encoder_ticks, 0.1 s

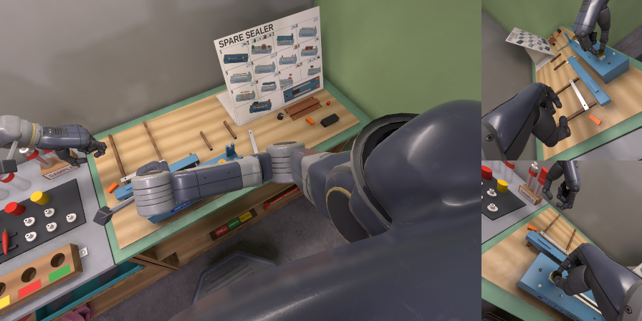R joints 9 39 -81 102 3 -95 72, 407 47 110, 1 0 -100, 100 5 1, 0, tips 15 36 124, 16 57 125, 6 44 75, -10 40 66, -21 39 59. L joints 33 72 -80 48 106 -77 -81, 579 173 135, -1 0 -100, 0 100 0, 8, tips 17 -30 106, 18 -63 107, 7 -43 74, -10 -40 66, -21 -39 59. Torso joints 618. Base. Head -30 60. Camera 91 -32 683, 43 -25 -87, -50 -87 0
2153,2493,1129,3211,2087,964,2868,0,15,36,124,16,57,125,6,44,75,-10,40,66,-21,39,59,2422,2863,1141,2599,3257,1168,1131,8,17,-30,106,18,-63,107,7,-43,74,-10,-40,66,-21,-39,59,618,0,0,2048,1706,2730

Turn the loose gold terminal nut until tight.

2002,2493,1232,3120,2042,808,3080,1,16,36,125,15,60,126,6,44,75,-10,40,66,-21,39,60,2421,2864,1141,2598,3257,1168,1131,8,17,-30,105,18,-63,107,7,-43,74,-10,-40,66,-21,-39,59,618,0,0,2048,1706,2730
